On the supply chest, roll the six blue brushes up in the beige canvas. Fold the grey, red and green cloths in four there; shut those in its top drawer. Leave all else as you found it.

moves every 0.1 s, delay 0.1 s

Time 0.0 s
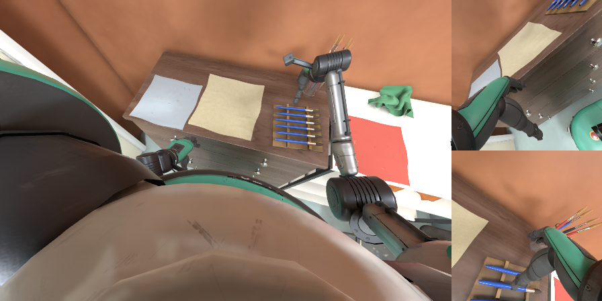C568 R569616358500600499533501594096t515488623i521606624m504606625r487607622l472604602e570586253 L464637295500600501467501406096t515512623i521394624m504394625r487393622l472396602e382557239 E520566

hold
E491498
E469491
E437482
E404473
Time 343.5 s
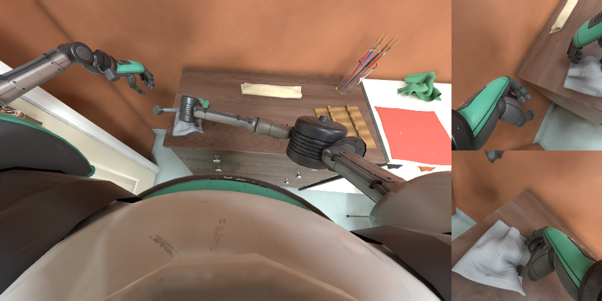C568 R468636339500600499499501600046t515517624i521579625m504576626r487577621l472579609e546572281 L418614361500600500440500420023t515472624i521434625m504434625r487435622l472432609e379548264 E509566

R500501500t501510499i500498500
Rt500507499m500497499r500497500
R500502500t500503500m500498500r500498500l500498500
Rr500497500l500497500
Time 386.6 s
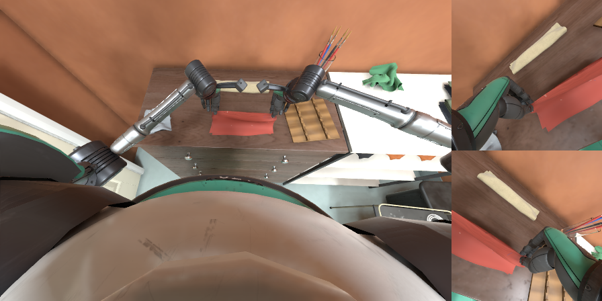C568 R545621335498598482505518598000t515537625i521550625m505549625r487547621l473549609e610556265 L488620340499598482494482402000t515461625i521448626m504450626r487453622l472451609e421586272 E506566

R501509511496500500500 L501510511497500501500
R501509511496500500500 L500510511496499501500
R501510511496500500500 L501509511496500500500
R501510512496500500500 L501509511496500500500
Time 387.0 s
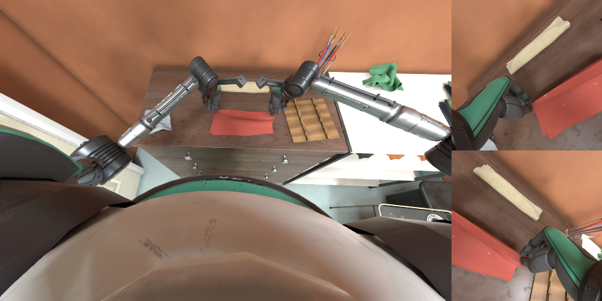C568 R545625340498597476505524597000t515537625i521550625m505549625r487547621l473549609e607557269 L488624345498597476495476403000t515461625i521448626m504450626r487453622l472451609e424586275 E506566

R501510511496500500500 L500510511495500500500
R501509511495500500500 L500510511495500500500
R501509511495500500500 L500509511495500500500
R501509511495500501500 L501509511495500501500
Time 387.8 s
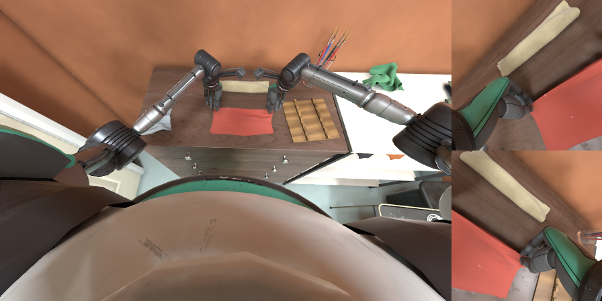C568 R545633349498592461505539592000t515537624i521550626m505549625r487547621l473549609e596559278 L489632354498592461495461408000t515460625i521447626m504450626r487453622l472451609e434582283 E506566

R501504508497500500500 L500504507498500500500
R500504507497500500500 L500503506498500500500
R500503505 L500503506498500500500
R501502504499500500500 L500503505498500501500
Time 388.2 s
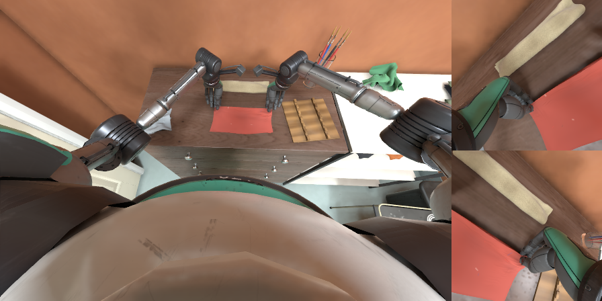C568 R545635352497590457505543590000t515537624i521550626m505549625r487547621l473549609e592560281 L489634357498591458495457410000t515460625i521447626m504450626r487453622l472451609e437581286 E506566

R501501503
R500500501
hold
hold
hold
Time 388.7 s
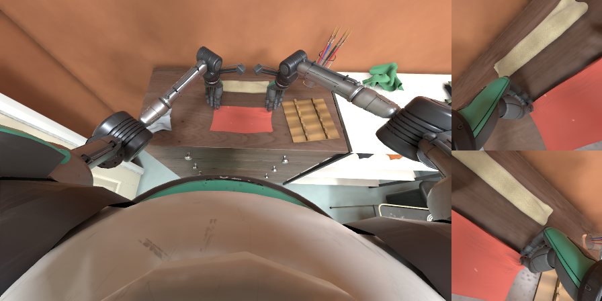C568 R545635353497590457504544590000t515537624i521550626m505549625r487547621l473549609e590560282 L489635358497590456495456410000t515460625i521447626m504450626r487453622l472451609e439580288 E506566

R501500502501501500500t501511496 L500500503501500499500
R501499504502501499500t500507498i499498499m499502499r500504501l499504500 L500499505502500499500t501492497i500503499m500499499r500496500l499496501
R501498505503500499500t500498499i500510501m499510500r500511501l500509500 L501498505503500499500t500503499i500494500m500491500r500489500l499490501
R501497505503500500500t500492500i500513500m500512500r500515501l499518501 L501498505504500500500t500511499i500485501m500488500r500486501l500482501
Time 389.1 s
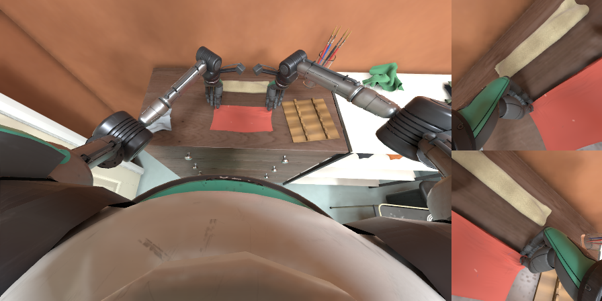C568 R546635354498591458506542591000t515537624i521551626m504551625r487549622l472551609e590560282 L489635359498591458495458409000t515460625i521447626m504449625r487451622l471449610e439579288 E506566

R501498504503500500500t500490500i500515500m500513500r501510500l500513500 L500498504504500500500t500512499i500488499m500487500r501491500l501486499
R500498503504500500500i500508499r500508499l501506499 L500498503504500499500t500509500r500491500l501492499
R499498502504500500500t500497500r500505499l501503499 L500498502503500499500i500499499l501497499
R499498502 L500498502502500500500m500499500r500496500
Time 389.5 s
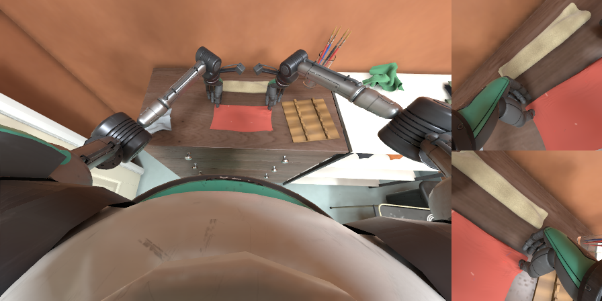C568 R546635356498593463506537593022t515529624i521566625m504565625r488563622l473565609e591560282 L489634361498593463494463407022t515471624i521434625m504435625r487437622l472433609e438580287 E506566

R499499501501500500500
hold
hold
hold
R501497499502500499500 L500496499502500500500
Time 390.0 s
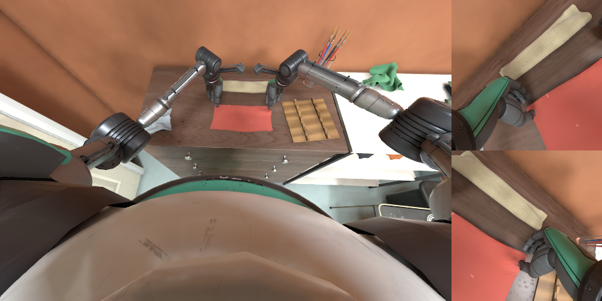C568 R546634357498594465506535593022t515528624i521565625m504565625r487566621l473568609e591560281 L489634362498593465495465407023t515472624i521435625m504434625r488434622l473432609e437580287 E506566

R501494498504500499500 L499493498505500500500
R501492498505500500500 L498492498506500500500
R501490498506500500500 L498491498506500499500
R501490498506500500500 L499490498506500499500
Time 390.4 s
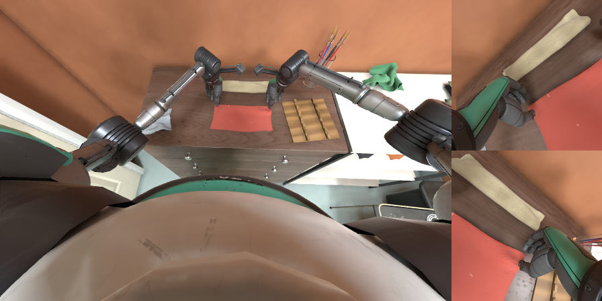C568 R546632357498595469506531595022t515528624i521565625m504565625r487566621l473568609e594559280 L489632361498595470495470405023t515472624i521435625m504434625r488434622l473432609e435581285 E506566

R501490498506499499500 L498490498506499500500
R502490498506499499500 L498491498506500500500
R501491498506500500500 L498491498506500500500
R501492498505500500500 L499492498505500500500e490500497
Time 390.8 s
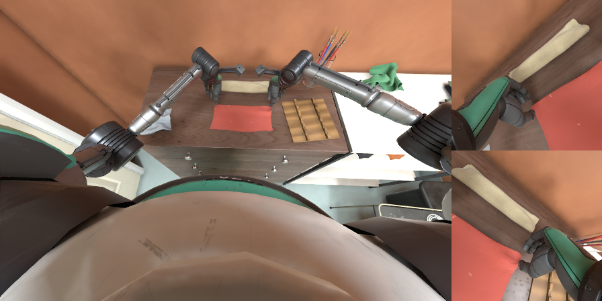C568 R547628356500598479505521598022t515528624i521565625m504565625r487566621l473568609e598558277 L488627361499598479495479402023t515472624i521435625m504434625r488434622l473432609e431583282 E506566

R500494498504500500500 L499494498504500500500
R500497499 L499496500
R500499500501500500500
hold
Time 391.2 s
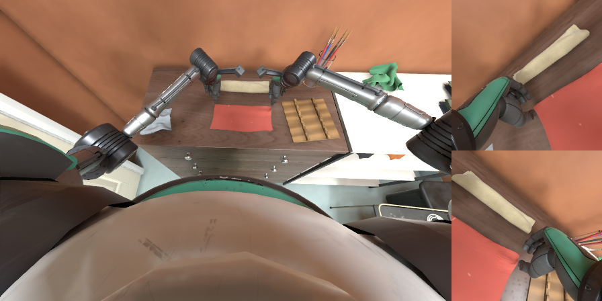C568 R547626356499599485506515599022t515528624i521565625m504565625r487566621l473568609e601558275 L488625361499599485495485401023t515472624i521435625m504434625r488434622l473432609e428583281 E506566

hold
R500499498500497500500t500497500i500504500m500504500r500504500l500504500 L500499499501503499500t500502500i500497500m500497500r500497500l500497500
R500498496501495500500t500491500i500509500m500509500r500509500l500509500e505495498 L500499499501505499500t500508500i500492500m500492500r500491500l500492500
R499498494502493500500 L500498499502507499500t500508500i500492500m500492500l500492500
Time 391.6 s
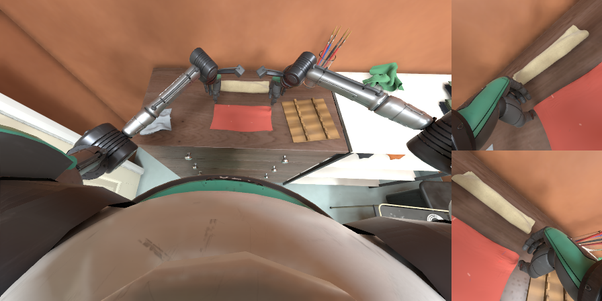C568 R547625356500599485504515599024t515527624i521566625m504566625r487567621l473568609e601558274 L488625360499599486493486401024t515473624i521434625m504434625r488434622l473431609e427583281 E506566

R499497494502491501500 L500498499502508499500
R499498493501490501500 L500499499502510499500
R499497493502489501500 L500498499502511499500i500499500l500499500
R499497491502488501500 L500498499502512499500
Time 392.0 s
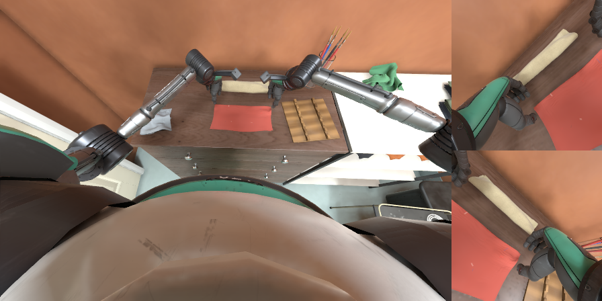C568 R547625353501599488491512599040t515519624i521574625m504574625r487575621l473576609e605556272 L488624360499599488481488403039t515480624i521426625m504426625r488426622l473424609e425582280 E506566

R499497491502487501500 L500498498502513499500
R499497491503487501500 L500499498502513499500
R498498491503487501500 L500499498503513498500
R499498491502487501500 L500499498503513498500
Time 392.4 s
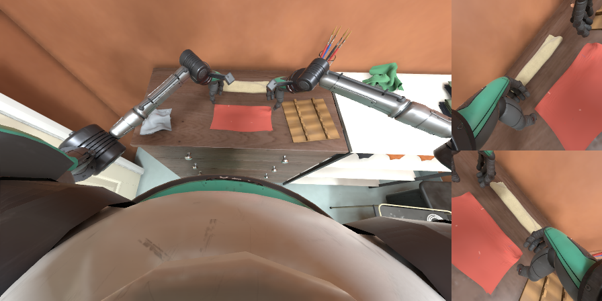C568 R546623350501600492472508596040t515519624i521574625m504574625r487575621l473576609e608555268 L488624360498600492462492408040t515480624i521426625m504426625r488426622l473423609e421581280 E506566

R498498491502487501500 L501498498502513498500
R498498492503487501500 L501498499502513498500
R499499492503486501500 L500499499502513499500
R499499491502486501500 L501500498503513499500
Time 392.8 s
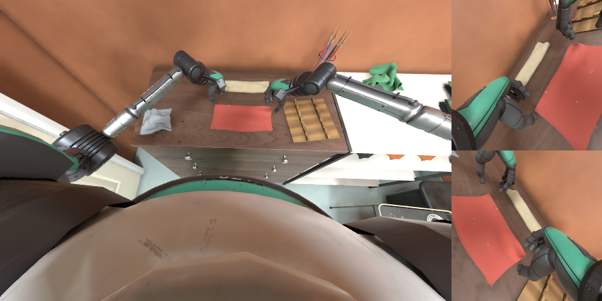C568 R546623346501600496454504589040t515519624i521574625m504574625r487575621l473576609e612553265 L488623360499600496445496417040t515480624i521426625m504426625r488426622l473423609e417580279 E506566

R498499491502487501500 L501500499503513499500
R498499492502487501500 L501500499502513499500
R498500493501487500500 L501499499501513499500
R497500493500487500500 L502499499500513499500
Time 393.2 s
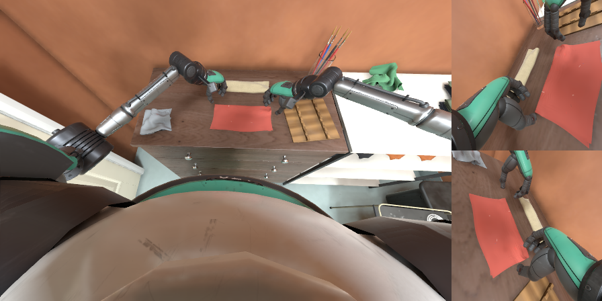C568 R545622342500600500436500577040t515519624i521574625m504574625r487575621l473576609e614551263 L489623359500600500429500429040t515480624i521426625m504426625r488426622l473423609e415579280 E506566

R496500492500487500500 L503500498500513499500
R495500492500487500500 L505500498500513500500
R494501493500486500500e499497504 L506500498500514500500
R493501493499486500500 L508500498500514500500
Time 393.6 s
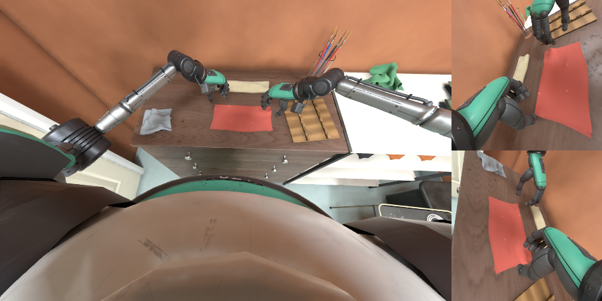C568 R543623339500600500422500563040t515519624i521574625m504574625r487575621l473576609e614551263 L490623358500600501417501445040t515480624i521426625m504426625r488426622l473423609e415577282 E506566

R492501493499487500500 L509501498500513500500
R491501493500487500500 L510500498500513500500
R490501493500486500500 L510501498500514500500
R489501494500486499500 L512500498500514499500
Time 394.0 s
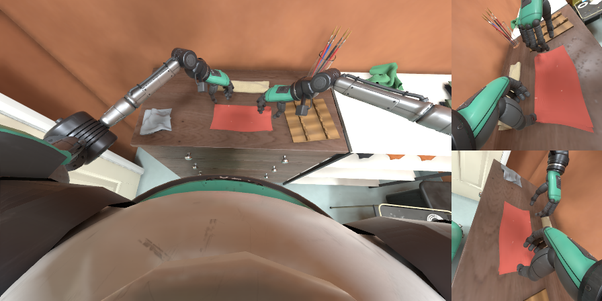C568 R540623336500600500411500546040t515519624i521574625m504574625r487575621l473576609e613551265 L494623358500600500407500463040t515480624i521426625m504426625r488426622l473423609e419576285 E506566

R489502494500487499500 L513501497500513500500
R487502495500487500500 L514501498500513500500
R487502495500487500500 L515501498500513500500
R486502496499488500500 L516501498500512500500
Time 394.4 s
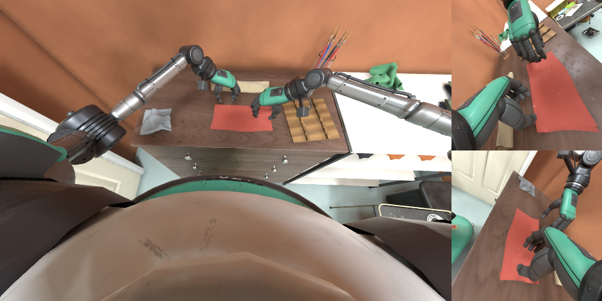C568 R535624333501600500403501526040t515519624i521574625m504574625r487575621l473576609e610553268 L499624357500600500401500483040t515480624i521426625m504426625r488426622l473423609e425575289 E506566

R484503496499491500500 L517503498500509500500
R481504497500493500500 L519504498500507500500
R479505498500495499500 L521505497500505500500
R479506499500496499500 L522505498500504500500
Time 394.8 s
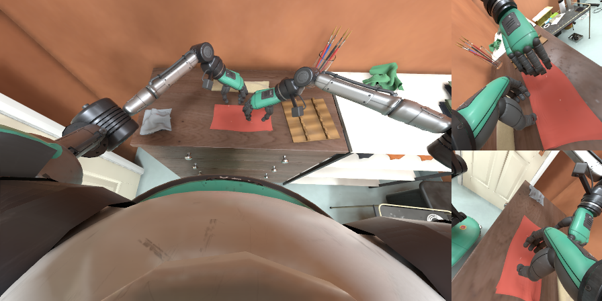C568 R528625332501600499401501511040t515519624i521574625m504574625r487575621l473576609e605555272 L507625356500600500400500498040t515480624i521426625m504426625r488426622l473423609e432573292 E506566

R480506500500496500500e488502511 L521505498500503500500
R483505499500497500500 L518505498500503500500
R486503500501498500500 L513504498501502500500
R492502499 L507501499
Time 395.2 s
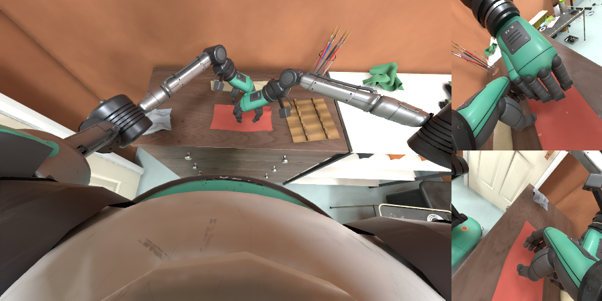C568 R519628331502600499400502506040t515519624i521574625m504574625r487575621l473576609e600556277 L516628355500600500400500504040t515480624i521426625m504426625r488426622l473423609e440573294 E506566

L502500499
hold
hold
R500503500 L500503500500501500500
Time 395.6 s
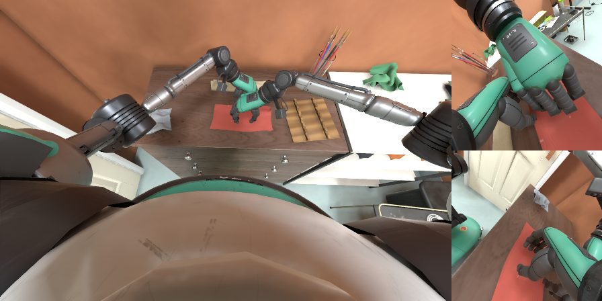C568 R517628331502600500400502505040t515519624i521574625m504574625r487575621l473576609e599557277 L518628355500600501400500504040t515480624i521426625m504426625r488426622l473423609e442573294 E506566

R499507499 L500506501
R499509498 L500508501
R499509499500501501500 L499509501
R500510499 L499510500499501500500
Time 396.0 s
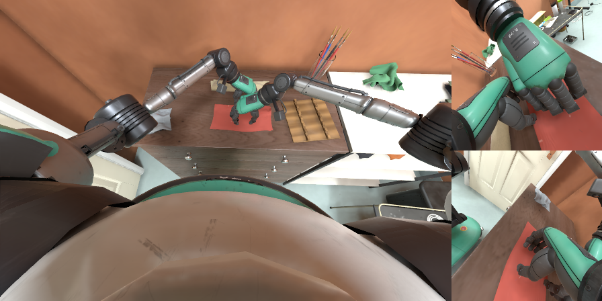C568 R517631331502600500400502505040t515519624i521574625m504574625r487575621l473576609e598558277 L518630355500600501400500505040t515480624i521426625m504426625r488426622l473423609e443573294 E506566

R500510499 L499509500
R499509498 L500507501
R499506499 L500506501
R500503500 L499504500
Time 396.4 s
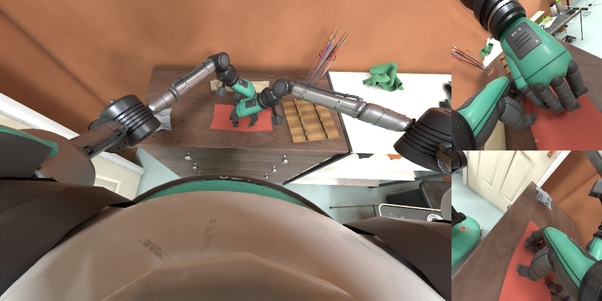C568 R516635330501600500400501506040t515519624i521574625m504574625r487575621l473576609e597560277 L518634355500600500400500506040t515480624i521426625m504426625r488426622l473423609e445573294 E506566

R500501500
hold
hold
R500500500 L500500500
R500502500 L500502500
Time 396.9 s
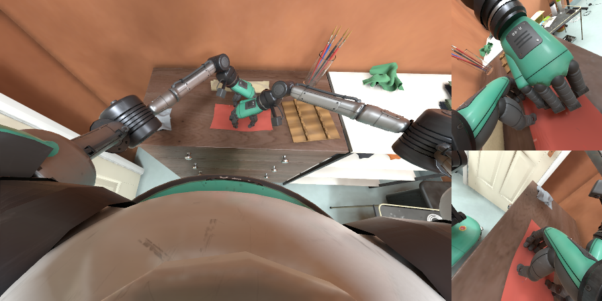C568 R516636330501600500400501506040t515519624i521574625m504574625r487575621l473576609e597561277 L517636355500600500400500506040t515480624i521426625m504426625r488426622l473423609e445573294 E506566

R500503500 L500503500
R500503499 L500503500
R500504499 L500504500
Ri500500501
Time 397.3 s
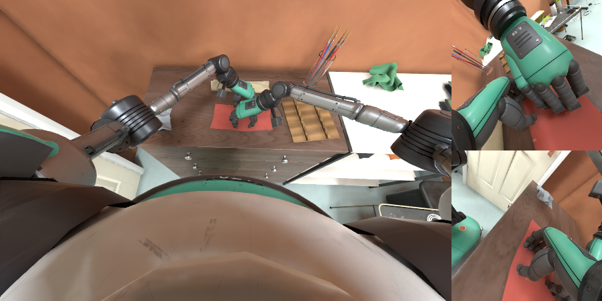C568 R516637330501600500400501506040t515519624i521574625m504574625r487575621l473576609e597561277 L517636356500600500400500506040t515481624i521426625m504426625r488426622l473423609e446573294 E506566

R500504500499500500500t500501501
Ri500501501
hold
Rt500502500i500502500
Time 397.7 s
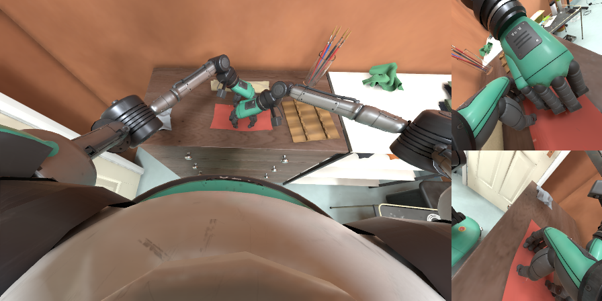C568 R516637331500600500400500506040t515518625i521573626m504574625r487575621l473576609e596561277 L518636356500600500400500506040t515481624i521426625m504426625r488426622l473423609e446573294 E506566

Lm501499501
Ri500502500
Ri500502500
Rt500507499i500496500m500496500r500495500l500495500 Lt500495500i500504500m500505500r500505500l500505500
R500504499500500498500 L500503500500500501500i500505500
R500503499i500495500m500496500r500495500l500495500 L500503500500500502500t500495500i500505500r500505500l500505500
Rt500504500i500495500m500496500r500495500l500495500 L499504500t500495500i500505500m500505500r500506500l500505500
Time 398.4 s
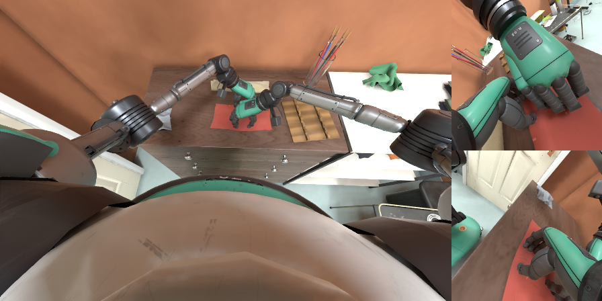C568 R516637331501600500400501506034t515523624i521572625m504571625r487571621l473573609e596561277 L518636356500600500400500506035t515479624i521429625m504429625r488429622l472427609e446573294 E506566

R502504500t500503500i500495500m500496500r500495500l500495500 Lt500495500i500505500l500505500
Rt500503500i500495500m500496500r500495500l500495500 Lt500495500i500505500m500504500r500506500l500505500
Rt500503500i500495500m500496500r500495500l500495500 Lt500495500i500505500m500504500r500506500l500505500
Rt500503500i500495500m500496500r500495500l500495500 Lt500495500i500505500m500504500r500506500l500505500
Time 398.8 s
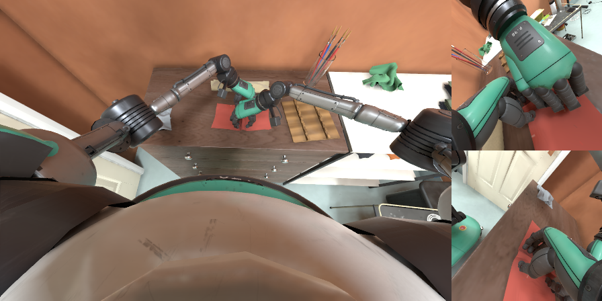C568 R516637331502600500400502506025t515527624i521568625m504566625r487565621l473567609e596561277 L518636356499600500400499506024t515473625i521434625m504434625r488436622l472433609e446573295 E506566

Rt500504500i500495500m500496500r500495500l500495500 Lt500495500i500505500m500504500r500506500l500505500
Rt500504500i500495500m500496500r500495500l500496500 Lt500495500i500505500m500504500r500506500l500505500
Rt500504500i500495500m500496500r500495500l500495500 Lt500494500i500505500m500504500r500506500l500505500
Rt500504500i500495500m500496500r500495500l500495500 L499503500t500494500i500505500m500504501r500506500l500505500
